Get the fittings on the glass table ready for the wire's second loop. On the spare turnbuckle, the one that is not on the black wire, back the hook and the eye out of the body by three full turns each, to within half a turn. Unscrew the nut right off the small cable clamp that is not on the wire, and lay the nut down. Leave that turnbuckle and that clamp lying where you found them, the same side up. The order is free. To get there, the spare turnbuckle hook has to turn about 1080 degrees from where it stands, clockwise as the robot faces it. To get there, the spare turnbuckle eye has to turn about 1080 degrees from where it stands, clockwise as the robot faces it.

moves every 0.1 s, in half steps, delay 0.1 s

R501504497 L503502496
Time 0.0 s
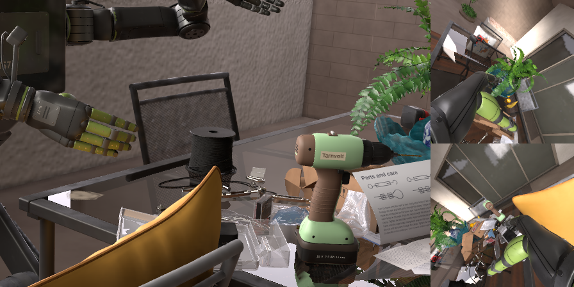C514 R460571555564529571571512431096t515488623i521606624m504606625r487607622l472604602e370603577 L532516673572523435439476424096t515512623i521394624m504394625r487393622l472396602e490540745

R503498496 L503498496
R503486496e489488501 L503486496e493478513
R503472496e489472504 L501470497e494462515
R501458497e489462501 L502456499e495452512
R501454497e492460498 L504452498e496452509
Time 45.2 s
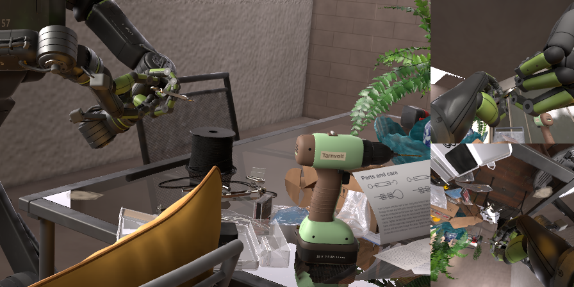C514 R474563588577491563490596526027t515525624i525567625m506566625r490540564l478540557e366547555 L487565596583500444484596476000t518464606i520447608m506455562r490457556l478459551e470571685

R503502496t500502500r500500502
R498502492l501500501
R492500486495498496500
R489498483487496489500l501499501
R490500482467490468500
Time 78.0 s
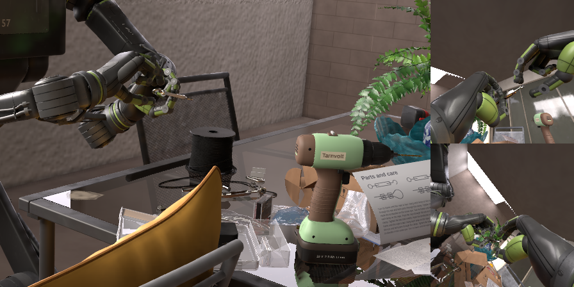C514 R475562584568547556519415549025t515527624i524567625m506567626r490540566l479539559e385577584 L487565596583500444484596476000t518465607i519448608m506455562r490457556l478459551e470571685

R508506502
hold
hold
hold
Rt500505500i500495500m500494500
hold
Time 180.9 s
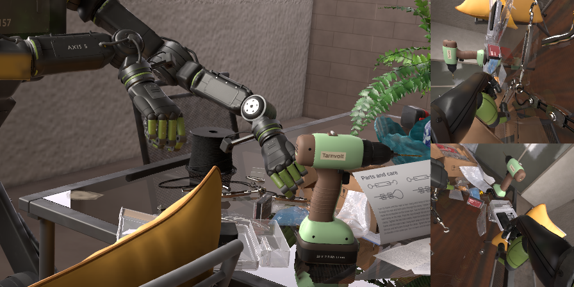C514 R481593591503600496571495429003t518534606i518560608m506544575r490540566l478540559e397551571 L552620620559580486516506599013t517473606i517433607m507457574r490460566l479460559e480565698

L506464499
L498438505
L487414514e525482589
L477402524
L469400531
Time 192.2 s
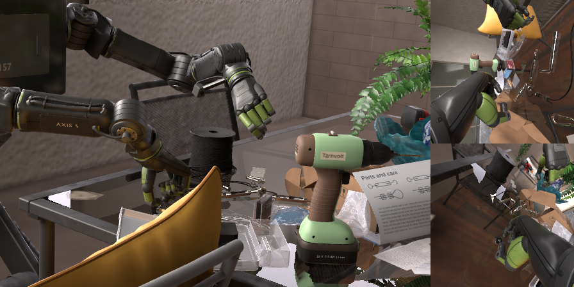C514 R482621591503600502575497566003t517534606i518560607m506544572r491540563l479539558e391569564 L534594636559580486516506599013t517473606i517433607m507457574r490460566l479460559e488576732

R500502500504572498500m500500502r500500502e450496470
R498504501502572499500r500500502e463530491
R502504499500578500500e475556509
R503502496500584500500e492562523
R502502495500592500500
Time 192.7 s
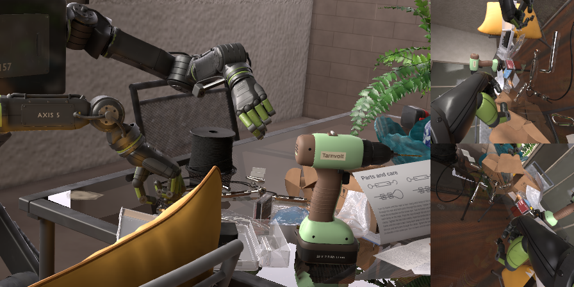C514 R481621591504600500600496501004t517533607i518561608m507544574r491540565l478539559e385579565 L534594636559580486516506599013t517473606i517433607m507457574r490460566l479460559e488576732

R502504495500596500500
R503502496500590500500
R501504497500576500500
R501504497499546503500
hold
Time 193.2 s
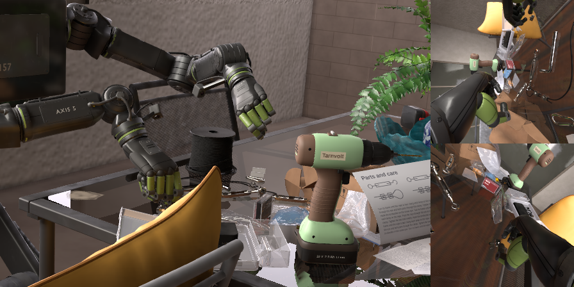C514 R481621591505600497573495431004t517533607i518561608m507544574r491540566l478539559e394585575 L534594636558580486516506599013t517473606i517433607m507457574r490460566l479460559e488576732

hold
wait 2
R501504497500500500500
hold
hold
R504504500
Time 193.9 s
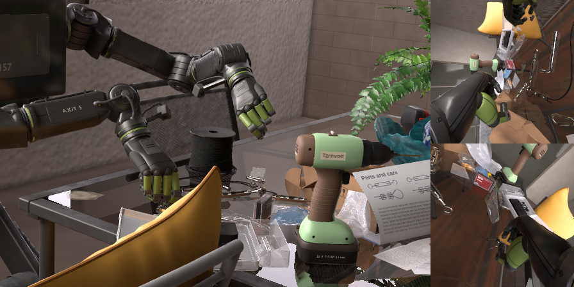C514 R481621591504600496571495429004t517533607i518561608m507544574r491540566l478539559e394585575 L534594636559580486516506599013t517473606i517433607m507457574r490460566l479460559e488576732

hold
R504506500
R502508499
R502512499
R501512497
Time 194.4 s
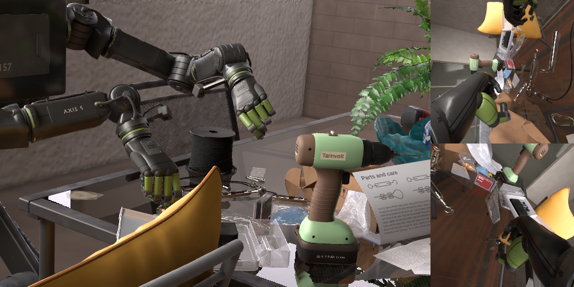C514 R481622591503600496571495429004t517533607i518561608m507544574r491540566l478539559e394585575 L534594636558580486516506599013t517473606i517433607m507457574r490460566l479460559e488576732

R504510498
R504508498
hold
hold
R501504497
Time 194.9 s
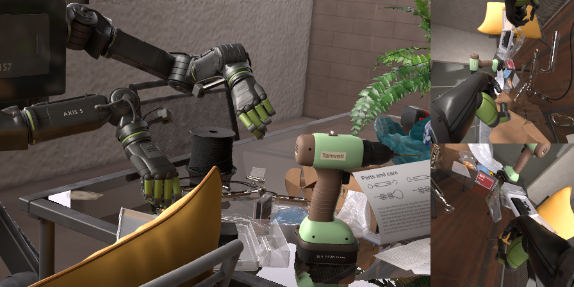C514 R481623591503600496571495429004t517533607i518561608m507544574r491540566l478539559e394586576 L534594636559580486516506599013t517473606i517433607m507457574r490460566l479460559e488576732

hold
Rt500505500i500495500
R503504496
Ri501495500
Ri501494500
Rt500497499i500497499
Rt500499498i500498498m500500499
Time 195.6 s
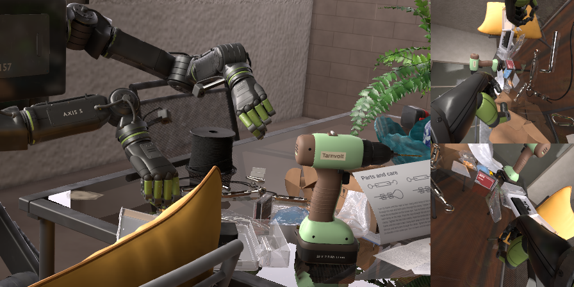C514 R481623591504600496571495429000t517537607i519555609m507544574r491540566l478539559e394586576 L534594636559580486516506599013t517473606i517433607m507457574r490460566l479460559e488576732

Rt501502497i501498497m500500497r499500498l500500498
Rt501504498i501497498r500500497l501500497
Ri501496499m500500497
Rm500500497r500500497l501501497
Rt500505499i500495498m500500497r500500497
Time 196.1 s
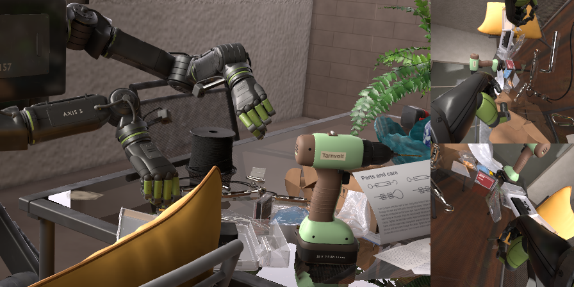C514 R481623591504600496571495429000t518536605i520553607m507544571r491540563l479539556e394586576 L534594636559580486516506599013t517473606i517433607m507457574r490460566l479460559e488576732

Rt501506498i501494497m500500497l500500498
Ri501494497m500500497r500500497l500500498
Rm500500497l500500498
R501508497500496500500
R503508496500480500500m500500497r499501498l500501498
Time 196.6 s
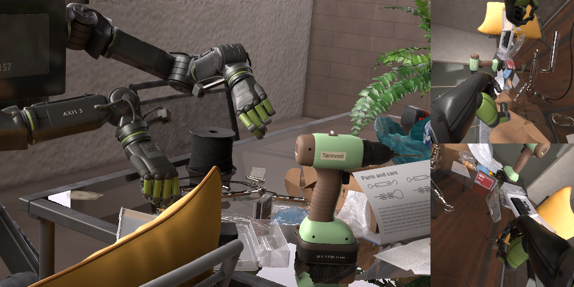C514 R481623591504600496571495430000t518536606i520553608m507544566r491540559l479540553e394586575 L534594636559580486516506599013t517473606i517433607m507457574r490460566l479460559e488576732

R503508496501458502500
R503508496501430502500e453480455
R503508496500410500500m500501499r500501499l500501499e446470447
R501508497500408500500e457460450
R501508497500414500500e471462463
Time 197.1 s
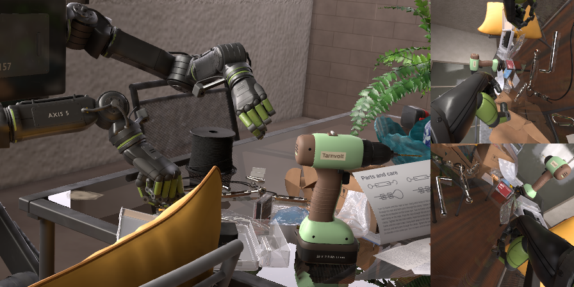C514 R481623591504600499598495479000t518536606i520553608m507544563r490541557l478541551e386580566 L534594636559580486516506599013t517473606i517433607m507457574r490460566l479460559e488576732

R503508496500416500500r500502499
R504508495500420500500
R503508494500422500500
R503508494500422500500
R506508494501418502500
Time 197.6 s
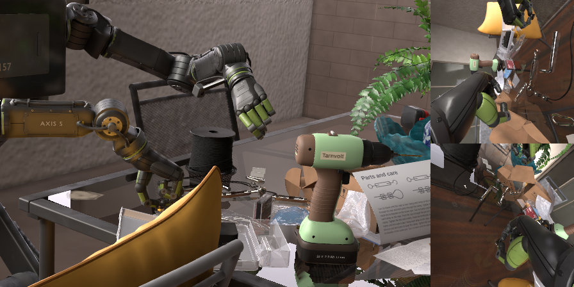C514 R482623591504600502586496551000t518536606i520553608m507545563r490543556l478542551e390575566 L534594636559580486516506599013t517473606i517433607m507457574r490460566l479460559e488576732

R507508496501414502500
R508508498502418499500
R511510494499426498500
R511508494497450499500
R508508493498478501500
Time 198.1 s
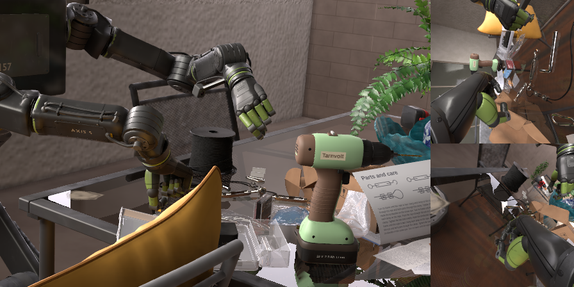C514 R482623592502600504531495595000t518536606i520553608m507545563r490543556l478542551e409569581 L534594636559580486516506599013t517473606i517433607m507457574r490460566l479460559e488576732

hold
hold
R510508493i500495497
R510506493t500502499i500498499
R508504493t500499500i500501500
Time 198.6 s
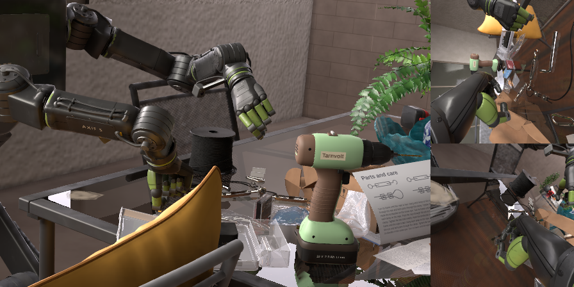C514 R482623592502600504526496596000t518536606i519553608m507545563r490543556l478542551e410568582 L534594636559580486516506599013t517473606i517433607m507457574r490460566l479460559e488576732

R508502493500504500500t500497500i500503500e476500468
R506498494503528501500t500495500i500505500
R502494495503554501500t500497500i499507500m500499504r500499502l500499501
R499496494502574499500t500499500m500499506r500498506l501498506
R500498496502584499500t500501500m500500506r500499504l500499504
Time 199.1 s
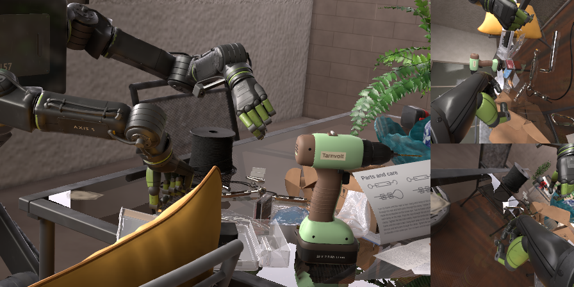C514 R482621591502600503552496585005t518532606i519559608m507544565r490542557l478541551e398572570 L534594636558580486516506599013t517473606i517433607m507457574r490460566l479460559e488576732

R501500497502584499500m500500506r500497504l500499503e421494443
R502500499502578499500m500500505r500498504l500500502
R500502500502574499500m500500504e452514478
R500504500502578499500e464552501
R502504499502584499500r500500502l500500502e478574523
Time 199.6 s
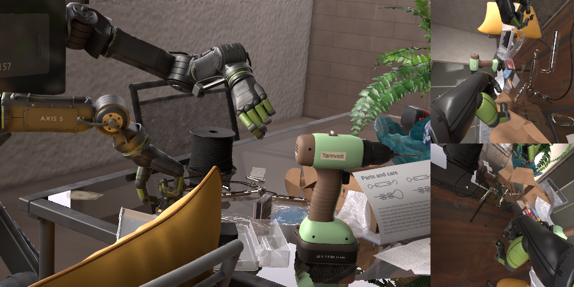C514 R481621591504600501596496528004t518533606i518561608m507544573r490539564l478540557e385577564 L534594636559580486516506599013t517473606i517433607m507457574r490460566l479460559e488576732

R503502496502592499500e499566535
R502502495500598500500r500501501
R502506495500596500500r500501501l501499502
R503508496500586500500
R502512499499564503500
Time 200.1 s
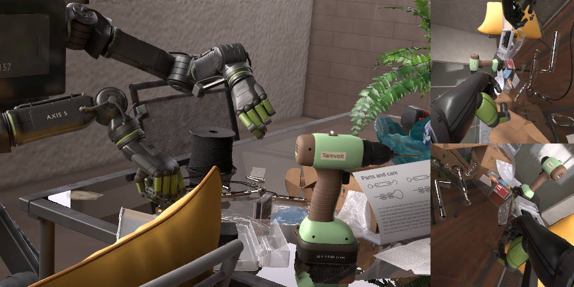C514 R481621591505600498584495446004t518533606i518561608m507544574r490540566l479539559e391589575 L534594636559580486516506599013t517473606i517433607m507457574r490460566l479460559e488576732

R502514499499532503500
R501514497
R500510496
hold
hold
